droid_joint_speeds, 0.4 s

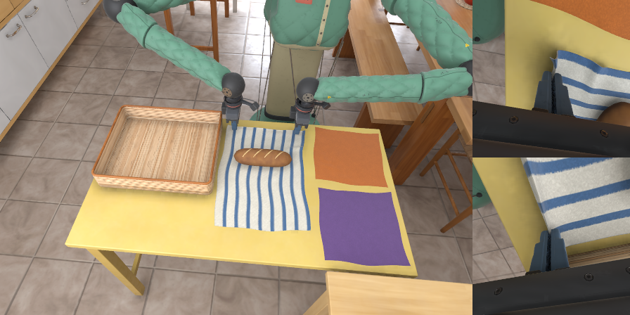R joints 85 64 -108 129 -107 72 -22, 557 -276 33, 0 4 -100, 100 0 0, 3. L joints 82 29 -104 122 73 -76 6, 552 -25 33, 0 -3 -100, 100 0 0, 3. Torso joints 642. Base. Camera 1398 -185 943, -60 -6 -80, -11 99 1

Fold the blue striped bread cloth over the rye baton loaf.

[0.26, -0.12, 0.12, -0.29, 0.59, 0.24, -0.29, 1.00, 0.17, 0.01, 0.22, -0.28, 0.58, -0.14, -0.40, 1.00, -0.019, 0.000, 0.000, 0.000]
